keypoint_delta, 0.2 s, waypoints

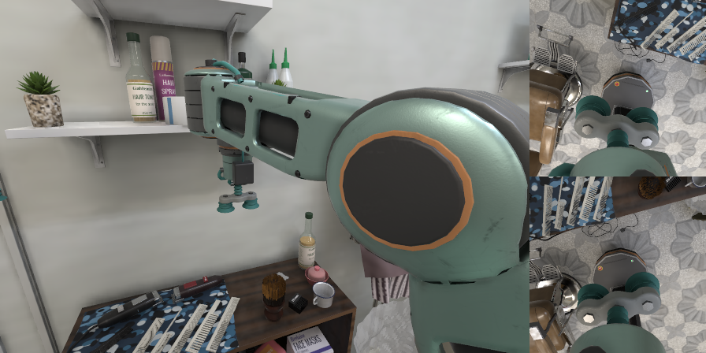R -49 184 411, -1 100 2, 94 1 35, 40. L -404 127 298, 0 100 0, 94 0 34, 40. Camera 1496, 0 29 96, 100 0 0

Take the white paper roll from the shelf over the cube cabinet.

R502488497490497515489499518 L500500500
